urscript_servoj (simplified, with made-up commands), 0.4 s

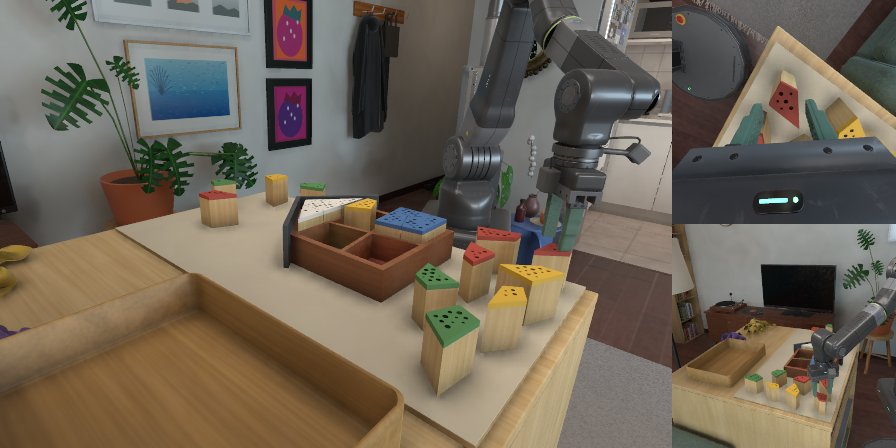R joints -31 30 89 0 62 -78, 491 182 104, 0 -1 -100, 95 32 0, 52. Torso joints 433. Base. Camera 1226 74 354, -87 -34 -35, -37 93 2
servoj([-0.5408, 0.5154, 1.5478, -0.0062, 1.0806, -1.3536])
rq_move(135)
set_torso([0.433])
set_base([0.000, 0.000, 0.0000])

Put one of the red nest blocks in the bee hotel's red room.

servoj([-0.5384, 0.5218, 1.5545, -0.0063, 1.0677, -1.3560])
